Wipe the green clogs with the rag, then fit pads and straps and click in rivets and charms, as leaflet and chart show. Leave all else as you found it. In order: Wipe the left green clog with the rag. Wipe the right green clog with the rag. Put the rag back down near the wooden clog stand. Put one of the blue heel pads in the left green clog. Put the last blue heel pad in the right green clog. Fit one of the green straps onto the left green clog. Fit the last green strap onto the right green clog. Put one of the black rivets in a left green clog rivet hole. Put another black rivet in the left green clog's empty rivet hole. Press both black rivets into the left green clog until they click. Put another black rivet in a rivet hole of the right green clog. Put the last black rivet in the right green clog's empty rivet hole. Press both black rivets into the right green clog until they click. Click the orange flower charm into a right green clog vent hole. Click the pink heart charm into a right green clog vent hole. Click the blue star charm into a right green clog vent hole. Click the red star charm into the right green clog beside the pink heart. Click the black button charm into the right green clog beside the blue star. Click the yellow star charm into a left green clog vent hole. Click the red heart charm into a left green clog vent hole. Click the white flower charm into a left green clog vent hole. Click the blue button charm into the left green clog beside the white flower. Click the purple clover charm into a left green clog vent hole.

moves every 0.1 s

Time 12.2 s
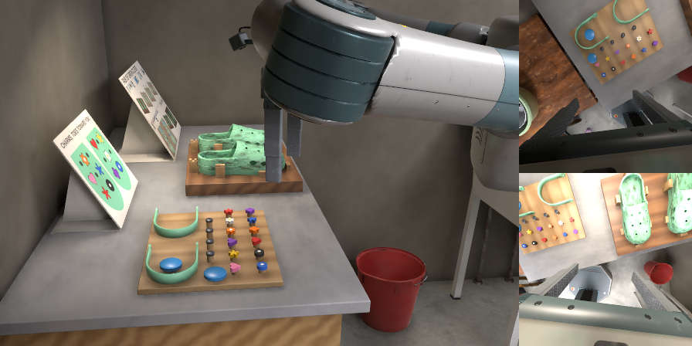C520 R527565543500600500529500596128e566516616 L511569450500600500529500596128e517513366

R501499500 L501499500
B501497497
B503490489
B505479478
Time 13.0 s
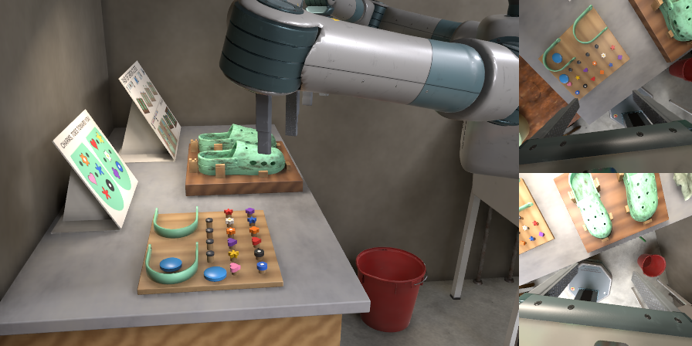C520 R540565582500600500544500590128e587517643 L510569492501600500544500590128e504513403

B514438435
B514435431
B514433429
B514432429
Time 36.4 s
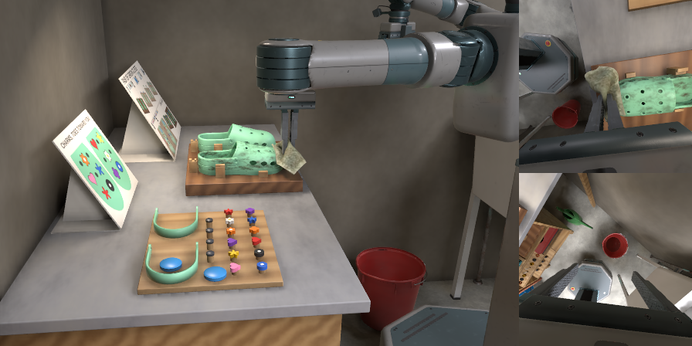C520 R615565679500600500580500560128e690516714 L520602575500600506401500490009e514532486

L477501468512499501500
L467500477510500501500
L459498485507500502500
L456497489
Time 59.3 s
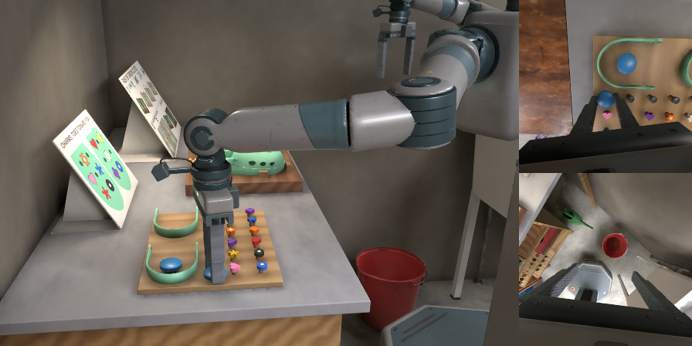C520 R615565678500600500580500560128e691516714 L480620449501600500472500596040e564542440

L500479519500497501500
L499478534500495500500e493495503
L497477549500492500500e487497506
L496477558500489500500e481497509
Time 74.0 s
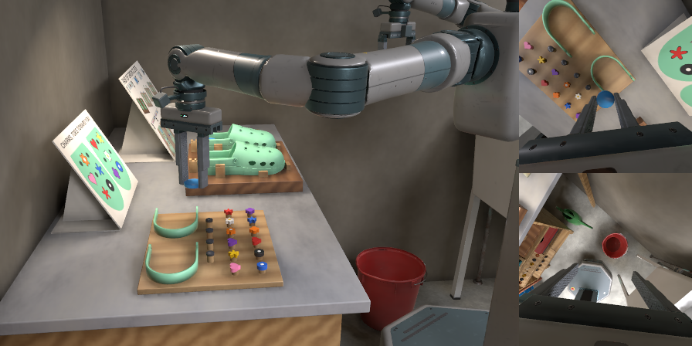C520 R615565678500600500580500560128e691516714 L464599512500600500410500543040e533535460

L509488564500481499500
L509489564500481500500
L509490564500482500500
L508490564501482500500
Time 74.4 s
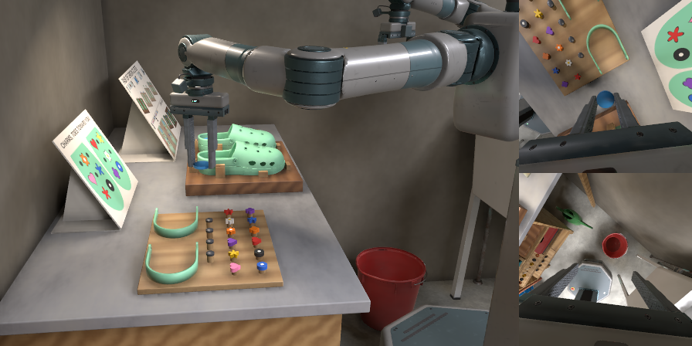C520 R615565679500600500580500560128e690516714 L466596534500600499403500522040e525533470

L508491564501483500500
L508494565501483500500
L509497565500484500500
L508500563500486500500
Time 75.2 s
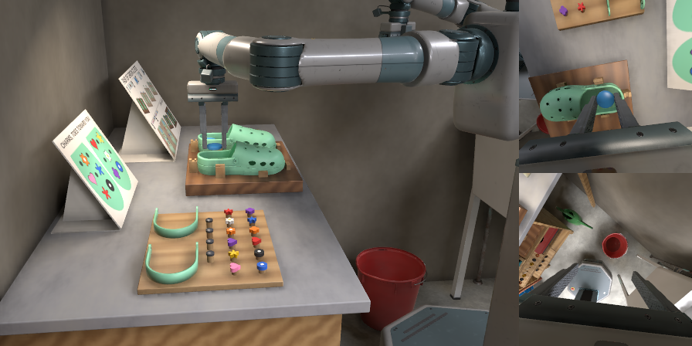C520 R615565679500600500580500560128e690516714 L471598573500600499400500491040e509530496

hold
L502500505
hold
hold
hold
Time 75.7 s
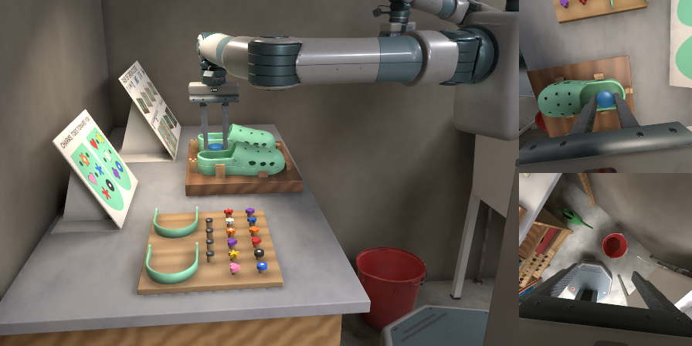C520 R615565678500600500580500560128e690516714 L471598575500600500401500490040e508530499

L499505500500501501500
L498512500500502501500
L498517500
L500518500
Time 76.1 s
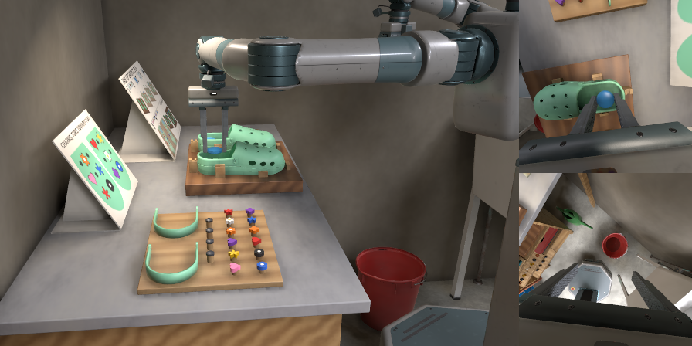C520 R616565679500600500580500560128e691516714 L470602575500600500400500491040e508531499

L501516500
L501514499
L501509499
hold
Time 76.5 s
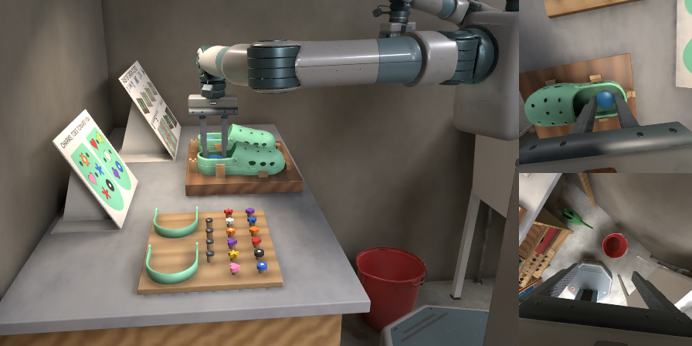C520 R615565679500600500580500560128e691516714 L470607575500600500400500492040e508532499

hold
hold
L502499500500500500510
L502499500500500500507
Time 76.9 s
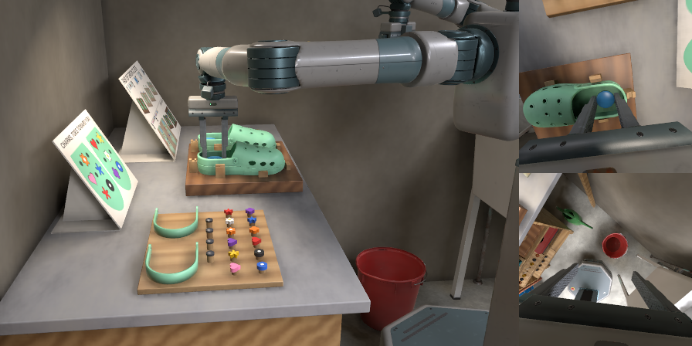C520 R615565678500600500580500560128e691516714 L470608575500600500400500492051e508532499

hold
hold
L501497500
L501492500
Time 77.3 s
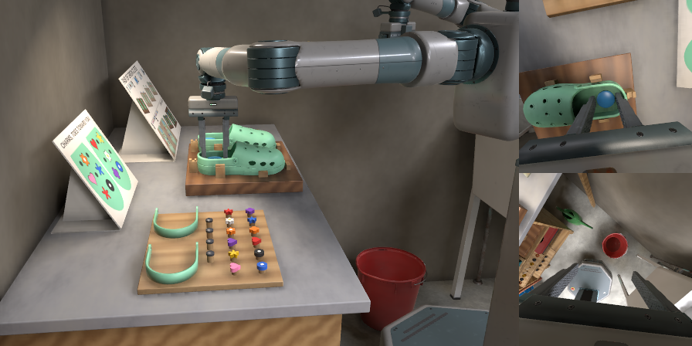C520 R615565679500600500580500560128e691516714 L470608575500600500400500492047e508532499

L501486500
L501487500
hold
hold
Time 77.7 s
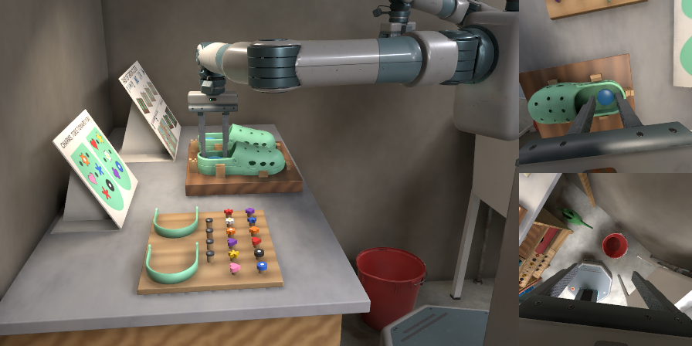C520 R616565678500600500580500560128e691516714 L470604575500600500400500492047e508532499

hold
L511498501500500500460
L521499501500500500460
L527501501500500500460
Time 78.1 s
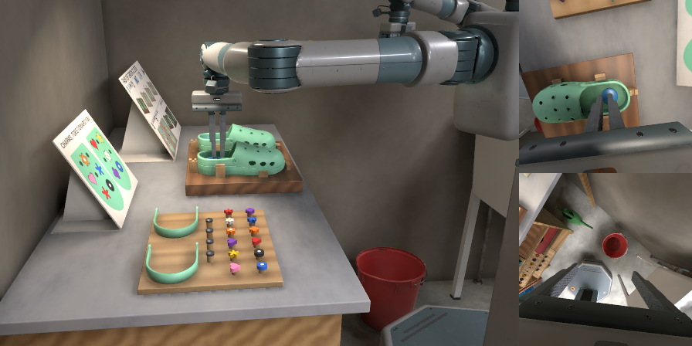C520 R615565679500600500580500560128e690516714 L474604576500600500400500492000e509532498

L525505501500500500489
L514507500
L501507499
L491504499
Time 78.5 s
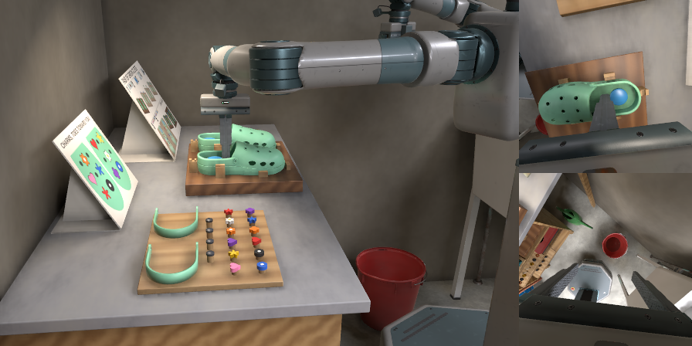C520 R616565679500600500580500560128e690516714 L477607576500600500400500492000e509532497

L488500499
L492491499
L497483499
L500476499
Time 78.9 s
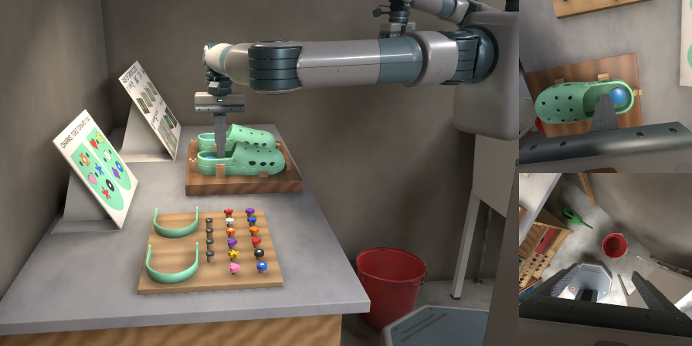C520 R615565679500600500580500560128e690516714 L474604576500600500400500492000e509532498

L500475499
L500481500
L500489500
hold
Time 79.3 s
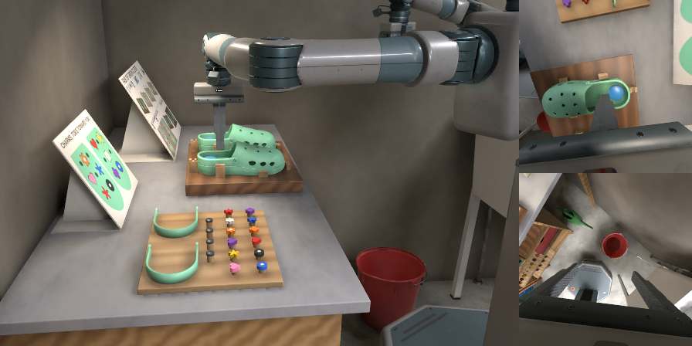C520 R616565679500600500580500560128e691516714 L474598575500600500400500492000e509531498

hold
hold
L500494490500496500524
L497490479500492500500
L494487465500486500500
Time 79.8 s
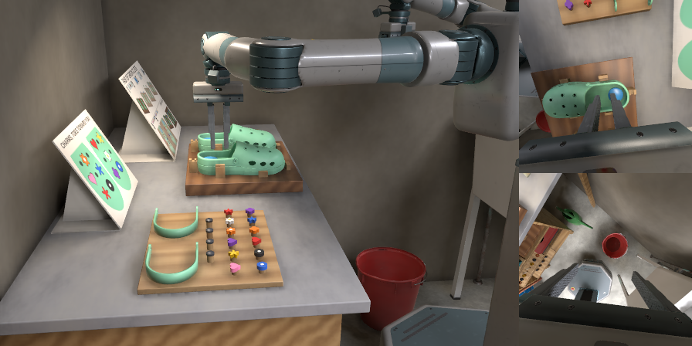C520 R615565679500600500580500560128e690516714 L473597573500600500401500488024e510531496

L493488457500483500500
L492491453500479500500
L492494453500478501500
L492498454500477501500
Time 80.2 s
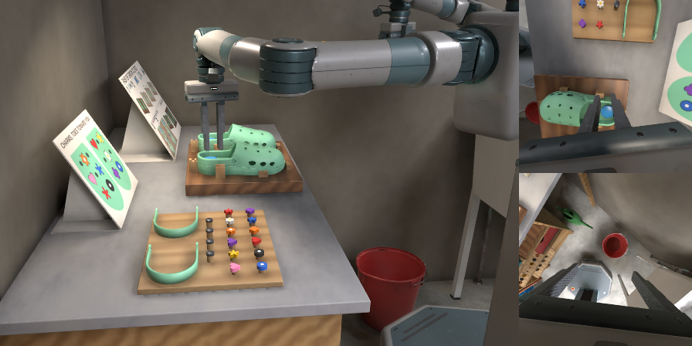C520 R615565678500600500580500560128e691516714 L470594558500600500406500466024e515531485

L492500455500477500500
L492501457500477500500
L493501459500477500500
L493502460500477500500
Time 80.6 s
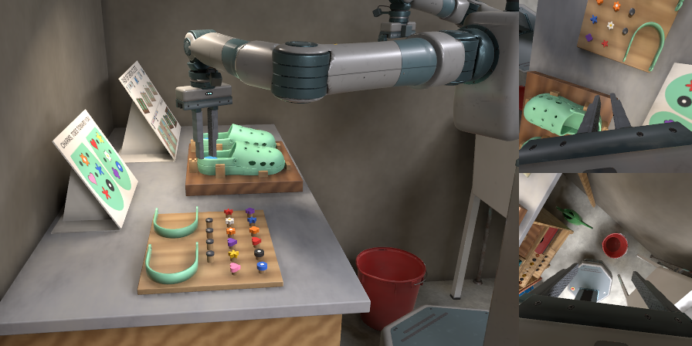C520 R615565678500600500580500560128e691516714 L467595543500600500419500442024e520532476

L493503460500477500500
L493504461500477500500e512504483
Re498502500 L493505461500477500500e512506484
L494506461500477500500
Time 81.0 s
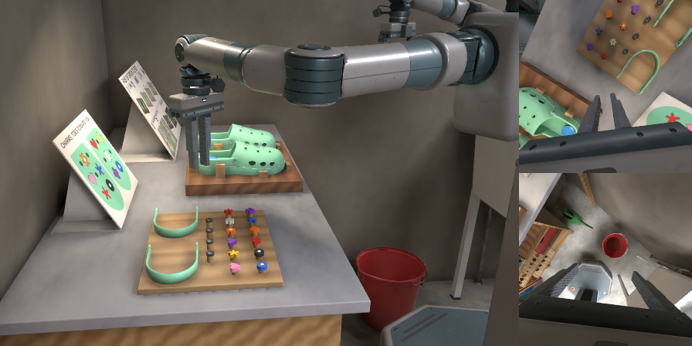C520 R616565679500600500580500560128e691516714 L464597530500600501437501422024e525533469

L493506461500477500500
L493507460499477501500
L493507460499477501500
L493508459499477500500
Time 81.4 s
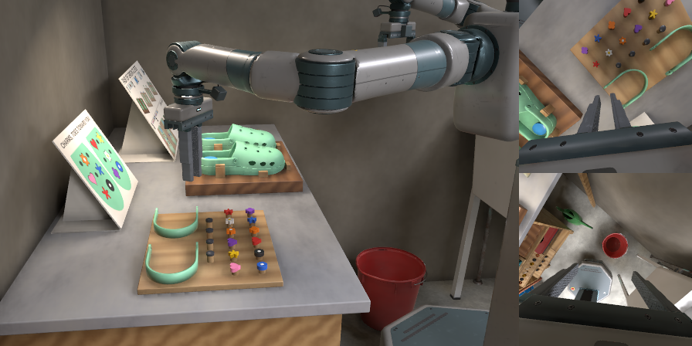C520 R615565678500600500580500560128e690516714 L462599516500600500461500408024e530534464

L493509459500477500500
L493511457500477500500
L492513455500477501500e511504490
L492516454500478501500e509505491
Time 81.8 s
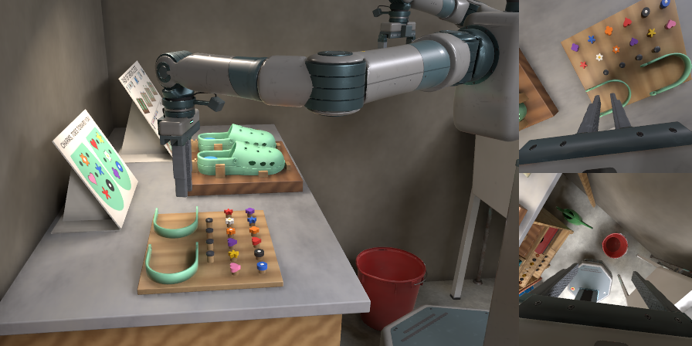C520 R615565678500600500580500560128e691516714 L459603502500600501487501401024e533534460

L492518456500480501500
L494518463499484500500
L496516471499488500500
L498509483
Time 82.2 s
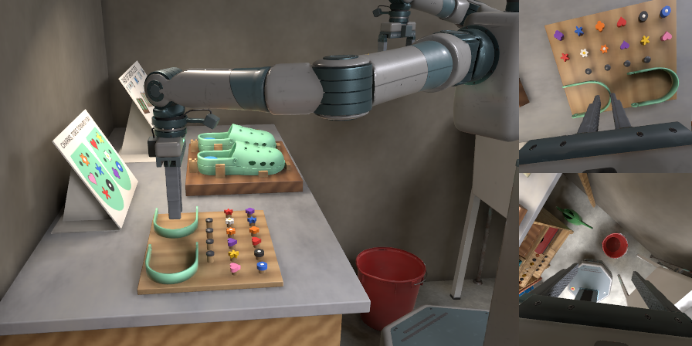C520 R615565678500600500580500560128e691516714 L456610489500600500508500400024e536535458

L499504492500496501500
hold
hold
hold
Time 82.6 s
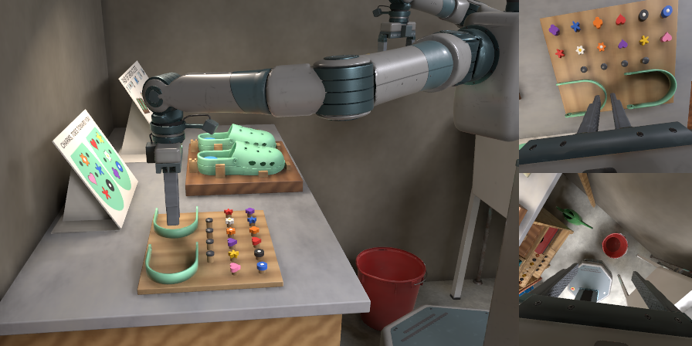C520 R616565679500600500580500560128e691516714 L456611487500600500511500401024e536535458

L502505500
L502512500499501500500
L501516500
L501515500
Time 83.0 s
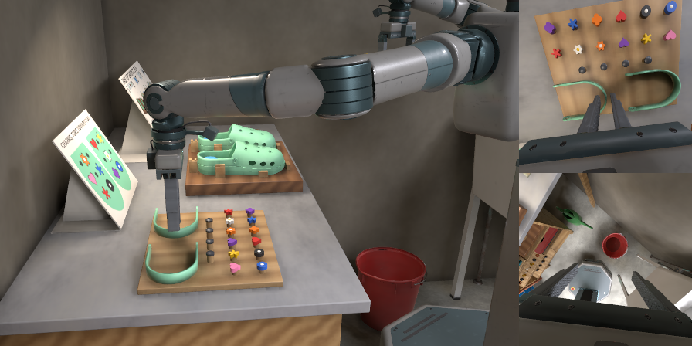C520 R615565678500600500580500560128e691516714 L456615487500600500511500401024e535535458

L501509499
hold
hold
hold
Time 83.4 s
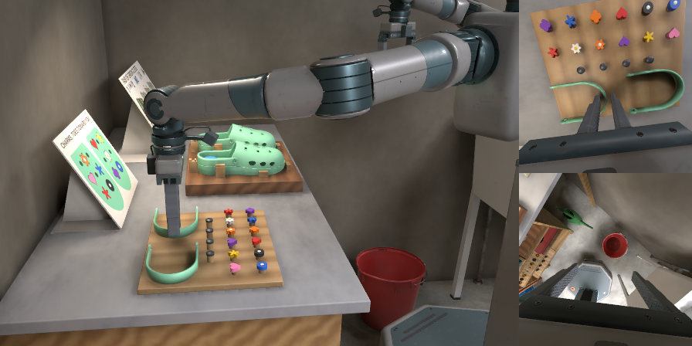C520 R615565678500600500580500560128e691516714 L456617487500600500511500401024e535535459

L501499500500500500476
hold
hold
hold
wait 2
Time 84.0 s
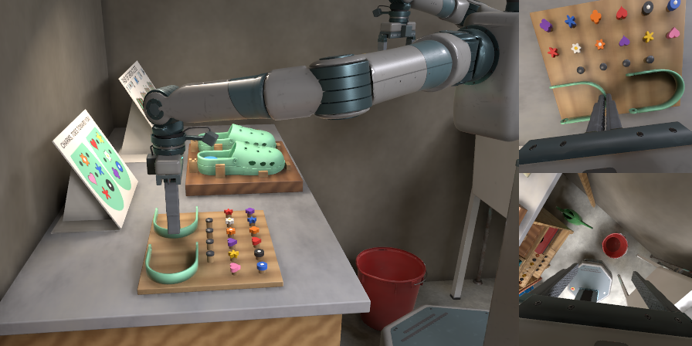C520 R615565678500600500580500560128e691516714 L456617487500600499511499401005e535535459

L501494500
L500486501
L496477506500503500500
L489469514500506500500
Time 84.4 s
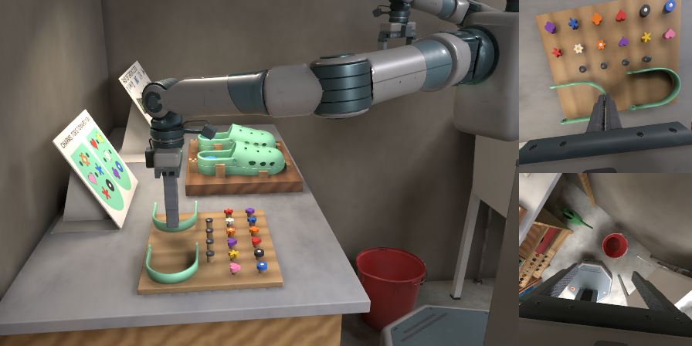C520 R616565678500600500580500560128e691516714 L455613488500600500509500400005e535535459

L481465525500510500500
L476462536500513500500
L475462545499516500500
L477464552499518501500
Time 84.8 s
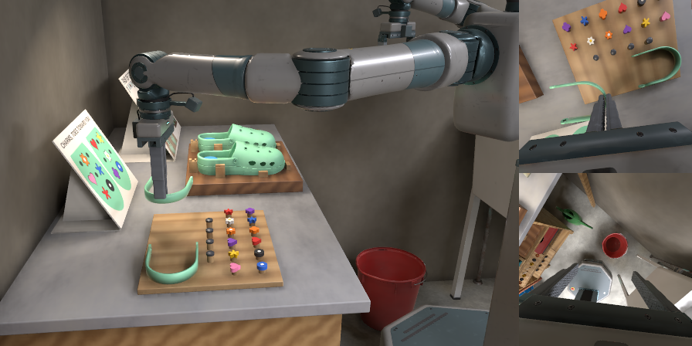C520 R615565679500600500580500560128e691516714 L447601500500600499493500400005e527533467

L480468556499519501500
L483473560499521501500
L485477562499522500500
L488480564499523500500
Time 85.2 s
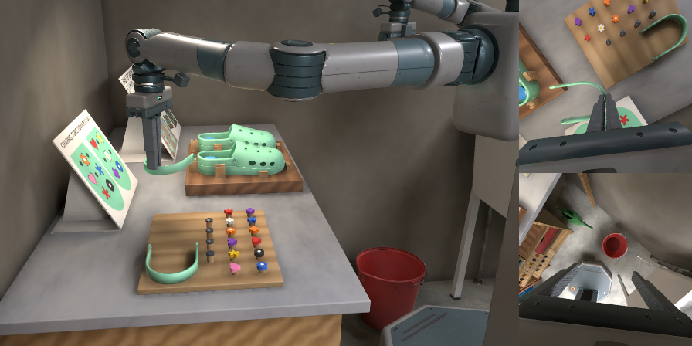C520 R615565678500600500580500560128e691516714 L440592520500600498469498405005e517532480

Re499501500 L490483565500523500500e476491546
L492485565500523501500e479489545
L494487565500523501500
L496489564500523501500
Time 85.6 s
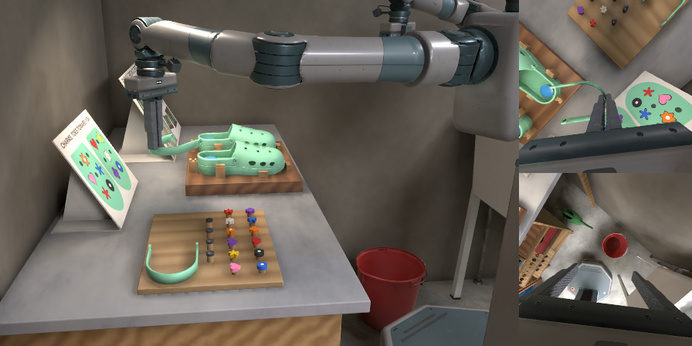C520 R615565679500600500580500560128e691516714 L437587542499600498444498417005e510528495

L498491565500524501500
L499493565500524501500
L501495566499524501500
L502497566499523501500
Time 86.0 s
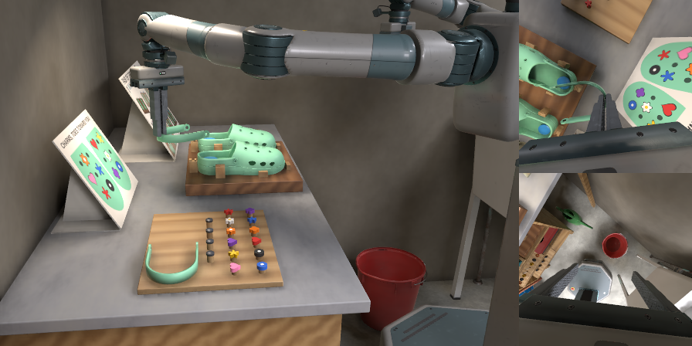C520 R615565679500600500580500560128e690516714 L436586564498600498423497436005e505526511

L504498567500523501500
L505499567500523501500
L508501567500523501500
L511504567500522501500
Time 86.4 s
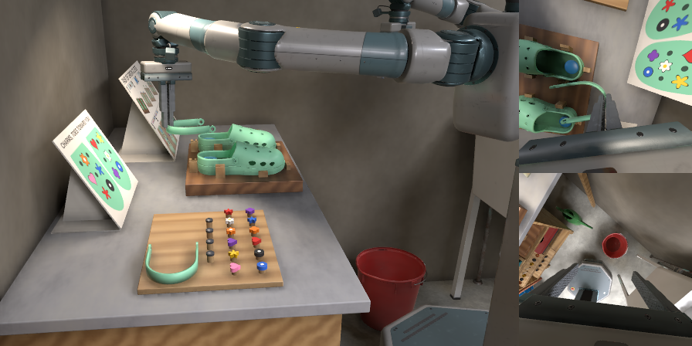C520 R615565679500600500580500560128e690516714 L437586587497600498409496459005e502525528

L514507566500521501500
L517509566500520501500
L521512562500518501500
L525515556500516501500
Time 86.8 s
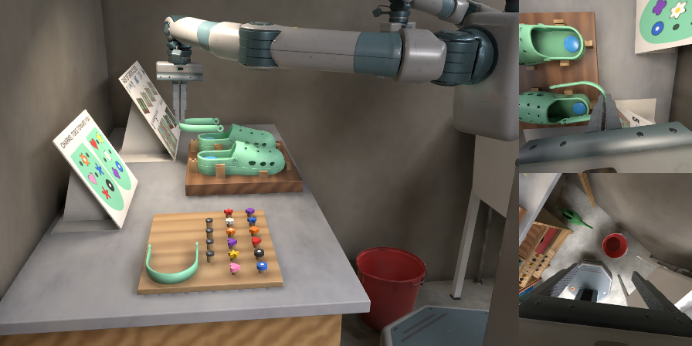C520 R615565679500600500580500560128e690516714 L443590610496600498402495481005e502527545

L526515546501513501500
L524513535501510501500
L518509523501507500500
hold
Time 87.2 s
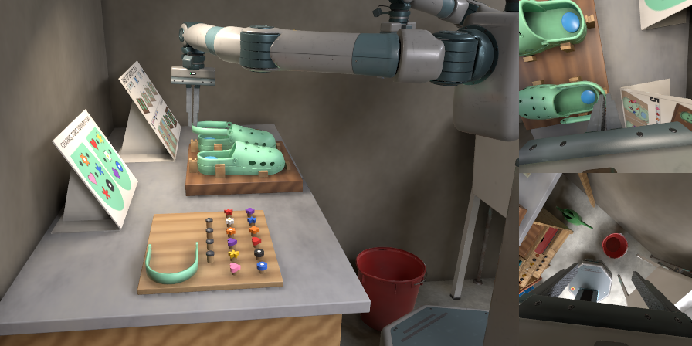C520 R615565678500600500580500560128e690516714 L450595621495600499400494493005e503529551

L505501504
hold
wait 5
L502498499
hold
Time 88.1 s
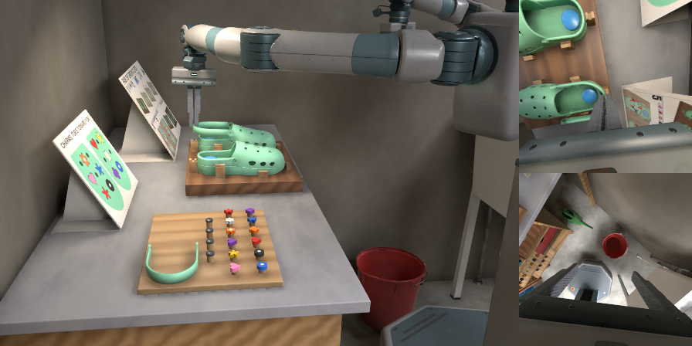C520 R615565679500600500580500560128e690516714 L450595622495600500400495493005e503529552

hold
hold
L501503500
L501509500
L501512500
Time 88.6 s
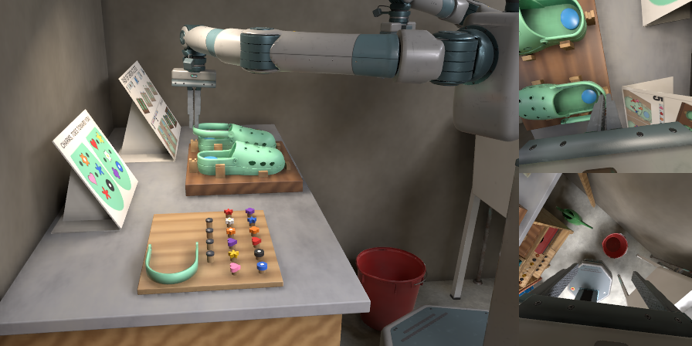C520 R616565679500600500580500560128e690516714 L450597622495600500400495493005e503530552

L502511499500499501500
L502507498
Re499500500 L503505497500498501500e500500500
L502505497
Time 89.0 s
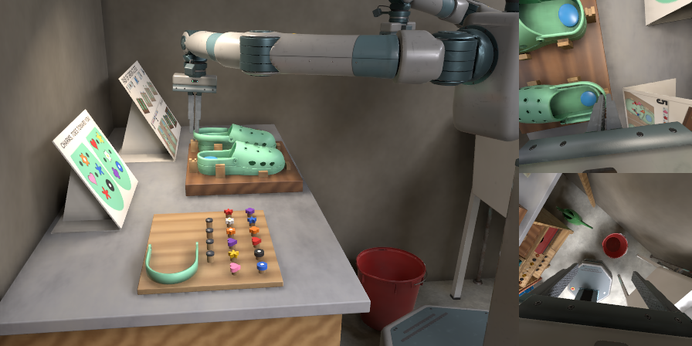C520 R615565678500600500580500560128e690516714 L450600621494600500401494491005e502531551

L502505498
L501504499
hold
hold
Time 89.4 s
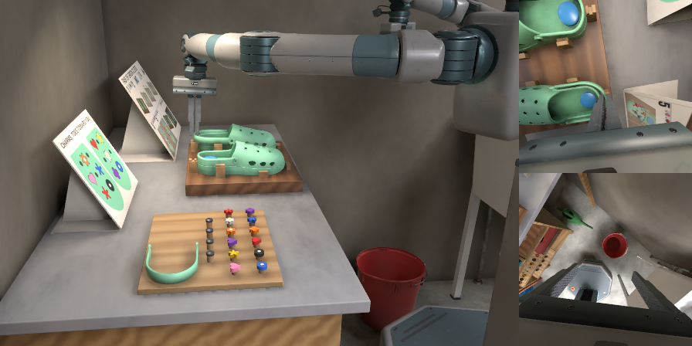C520 R615565679500600500580500560128e690516714 L450602621494600500401494491005e502531550

hold
L502498499500500500510
L502499499500501500508
hold
hold
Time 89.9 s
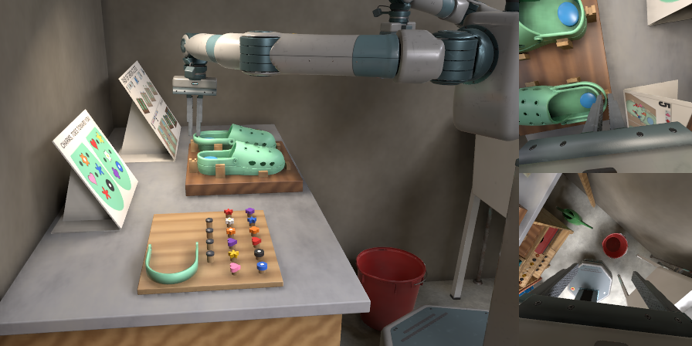C520 R615565678500600500580500560128e690516714 L450602621495600500401495491013e502531550

L501497500
L500495500
L499491500
L499485500
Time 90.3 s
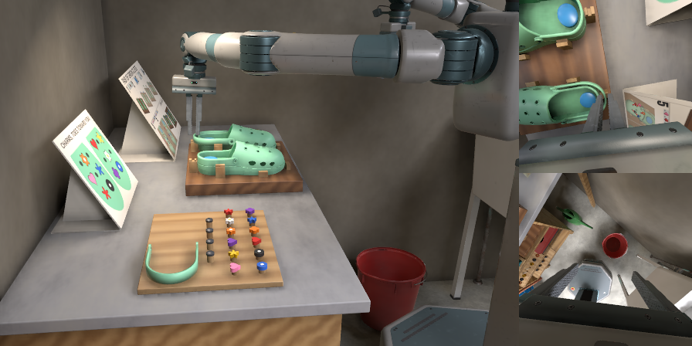C520 R615565679500600500580500560128e690516714 L450601621495600500400495492013e502531551

L500481500
L501484499
hold
hold
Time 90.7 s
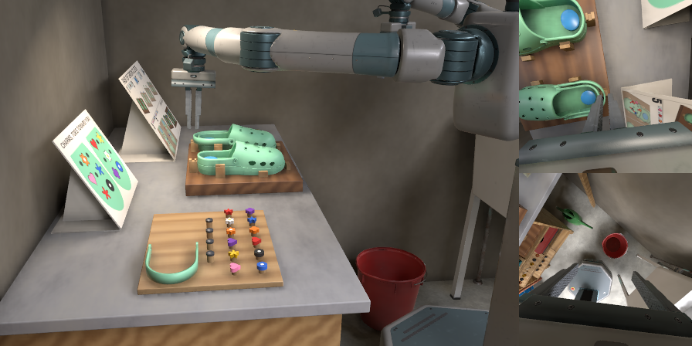C520 R616565678500600500580500560128e690516714 L450596621495600500400495492013e502529551

hold
L507499499500500497487
L515499497500500495500
L528500494500500495500
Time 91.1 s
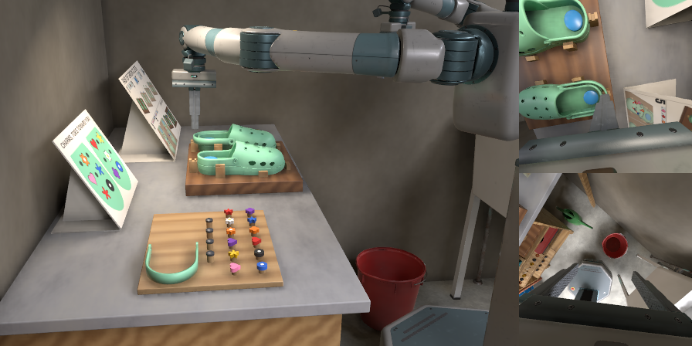C520 R615565679500600500580500560128e690516714 L452597620498600500400498492000e502529551

L538499490
L546499488
L548498488
L549499488
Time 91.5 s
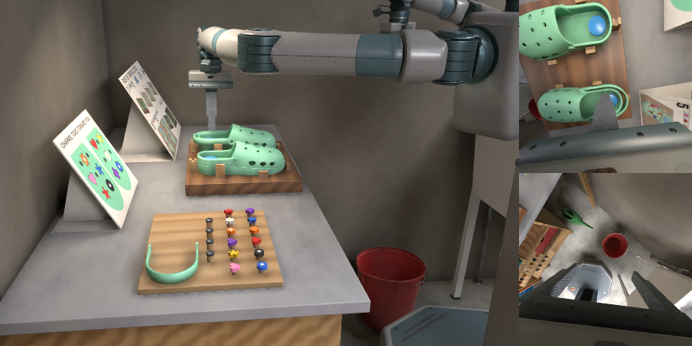C520 R616565678500600500580500560128e690516714 L466597617499600500400499492000e502529540

L549499489
L549499489
L547500489
L539506490
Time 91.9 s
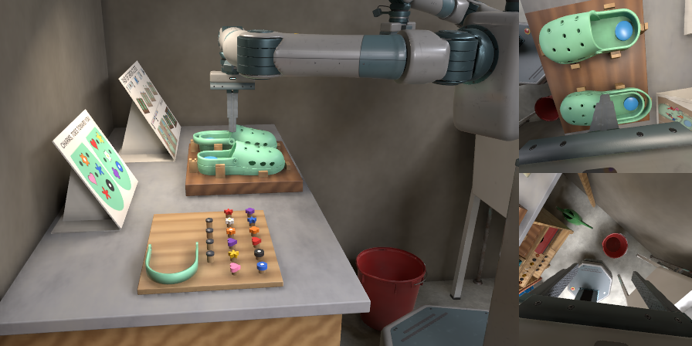C520 R616565679500600500580500560128e690516714 L482597613499600500400499492000e502530531

L529514492
L516519496
L506520498
L498515499
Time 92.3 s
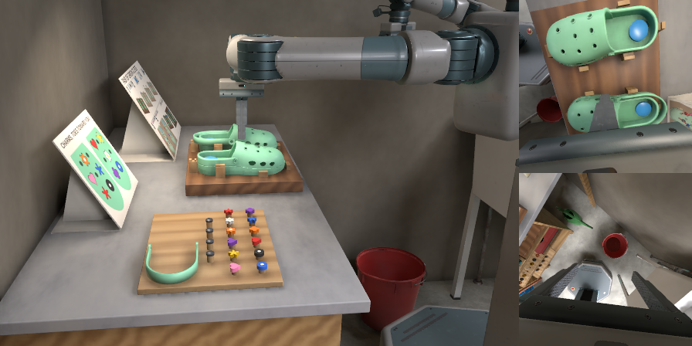C520 R616565678500600500580500560128e690516714 L487603611499600500400499492000e502532528

L495511499
hold
hold
hold
hold
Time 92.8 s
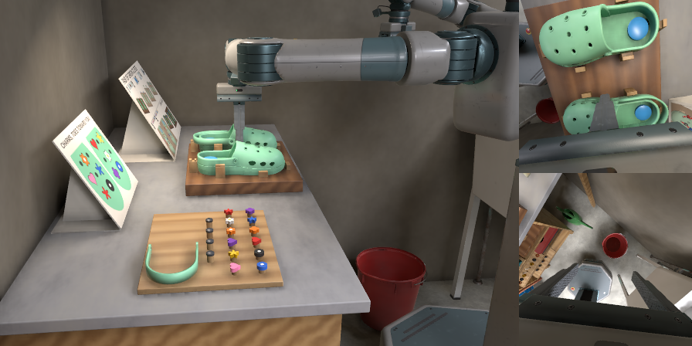C520 R615565678500600500580500560128e690516714 L486605611500600499400500492000e502533528

L503493501e499495502
L505488501
L503479501
L498475502
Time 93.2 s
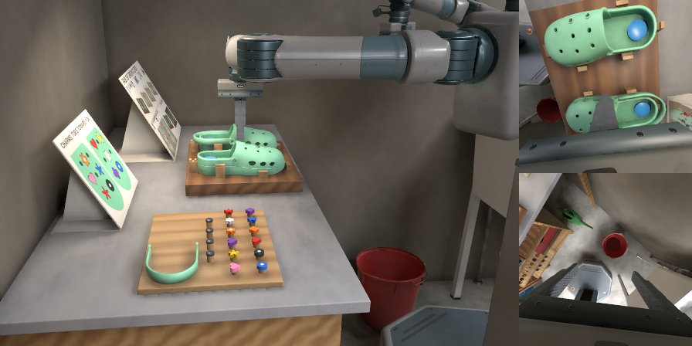C520 R616565679500600500580500560128e690516714 L486601612500600500400500492000e502531528

L483479504
L470487508
L460494510
L456497511
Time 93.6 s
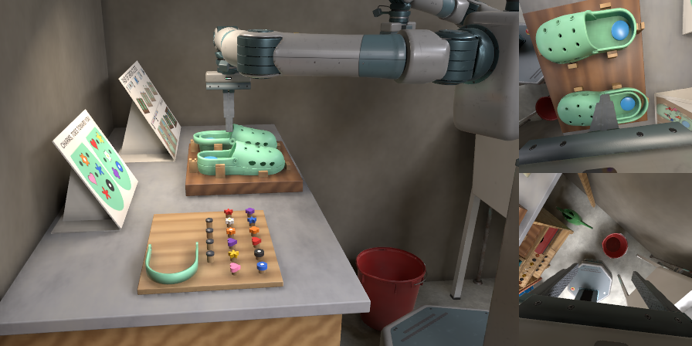C520 R615565679500600500580500560128e690516714 L476597614500600500400500492000e502530532

L454498511
L454499511
L455499511
L457499510
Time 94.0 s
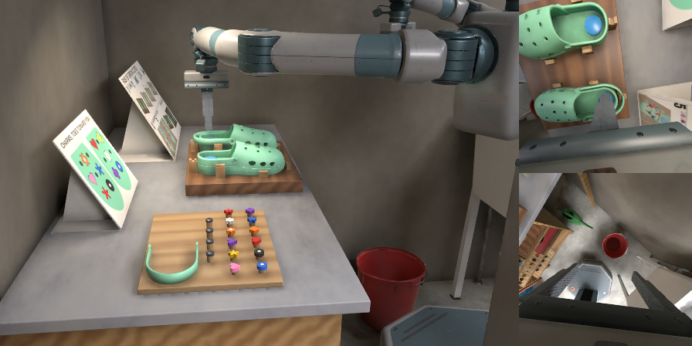C520 R615565678500600500580500560128e690516714 L460597618501600500400501492000e502530542

L462498509
L470498507
L481498504
hold
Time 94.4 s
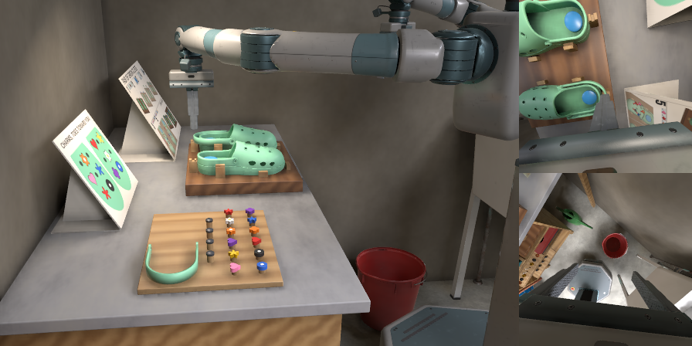C520 R615565679500600500580500560128e690516714 L450597620501600500400501492000e503530553

hold
hold
hold
hold
L502496489500497500524
